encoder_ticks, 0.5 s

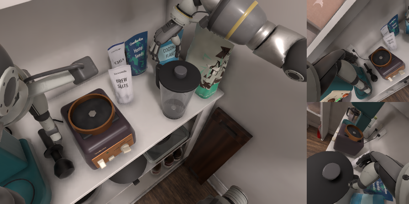R joints 61 11 -28 51 57 -89 -47, 652 -102 243, -12 -8 -99, 39 91 -12, 52, tips 12 7 104, 18 72 105, 3 72 105, -10 72 102, -23 73 92. L joints 59 54 -38 113 56 -94 40, 537 263 399, 0 0 -100, -100 0 0, 81, tips 13 10 103, 18 -89 104, 3 -89 105, -11 -90 102, -24 -88 86. Torso joints 393. Camera 312 223 652, 45 -36 -82, -61 -79 1
2741,2170,1726,2624,2695,1037,1512,52,12,7,104,18,72,105,3,72,105,-10,72,102,-23,73,92,2721,2666,1618,3332,2684,983,2505,81,13,10,103,18,-89,104,3,-89,105,-11,-90,102,-24,-88,86,393

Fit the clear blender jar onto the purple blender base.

2725,2179,1706,2662,2717,1074,1292,53,12,7,104,18,72,105,3,72,105,-10,72,102,-23,74,92,2721,2666,1618,3332,2684,983,2505,81,13,10,103,18,-89,104,3,-89,105,-11,-90,102,-24,-88,86,393
